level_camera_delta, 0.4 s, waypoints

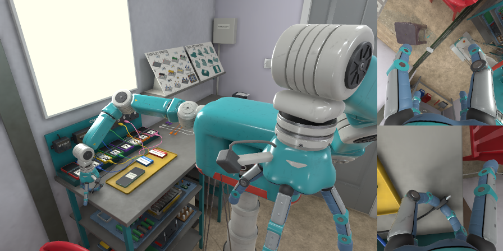R -466 738 858, 0 100 0, -100 0 -2, 7, tips 0 -10 110, 92 0 112, 0 10 111, -94 0 110. L 127 254 234, -1 100 0, -83 -1 56, 126, tips 0 73 123, 73 0 123, 0 -73 123, -73 0 123. Base. Camera 741, -1 42 91, 100 2 0

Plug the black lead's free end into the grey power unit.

R500500500500500500493t500506497i493500505m500491493r511500507 L500500500m500500500 B500500500
